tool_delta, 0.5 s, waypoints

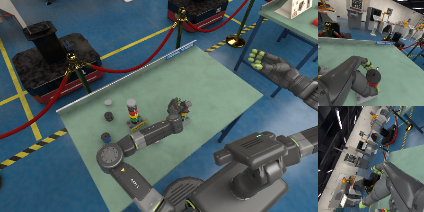R 338 408 473, -93 -7 35, 32 27 91, 96, tips 15 -12 123, 21 106 124, 4 106 125, -13 107 122, -28 104 102. L 145 810 548, 62 65 43, 58 -2 -81, 59, tips 15 -9 124, 24 -83 126, 6 -83 125, -10 -42 59, -22 -40 53. Base. Camera 970, 1 83 56, 100 -1 0

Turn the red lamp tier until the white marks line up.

R500500500500500500500 L500500501473499523503t500501500i500498500m500498500r500502506l501501505 B500500500
